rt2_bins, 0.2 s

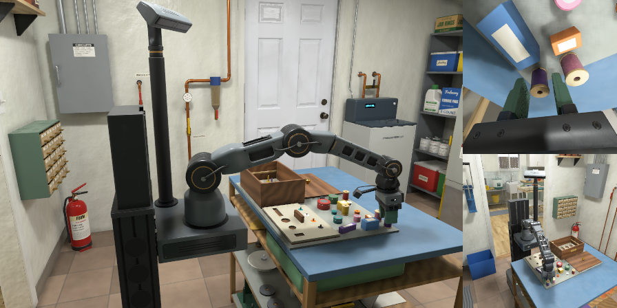R 694 -132 49, 13 -5 -99, 33 94 0, 37. Base. Camera -107 -965 561, 25 93 -26, 96 -26 -1

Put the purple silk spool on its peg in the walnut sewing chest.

0 128 128 128 128 128 128 250 128 128 128
